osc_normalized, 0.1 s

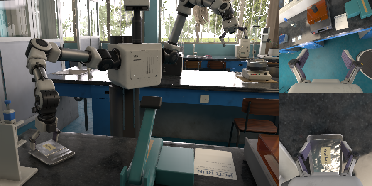R 356 -661 34, -29 -9 -95, -31 95 0, 89. L 596 230 451, 59 -34 -73, -76 -55 -36, 96. Camera 1352 -832 484, -81 53 -24, 55 84 0

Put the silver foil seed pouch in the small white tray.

[0.000, -0.001, -0.027, 0.000, 0.000, 0.000, -0.64, 0.003, 0.001, -0.001, 0.000, 0.000, 0.000, -1.00]
